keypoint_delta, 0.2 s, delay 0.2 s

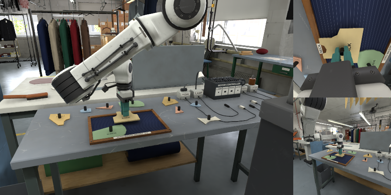R -103 391 883, 1 100 1, 43 0 -90, 14. Base. Camera 1295, 0 33 94, 100 -1 0

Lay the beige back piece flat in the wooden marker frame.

R497504500504500489493500514 B500500500
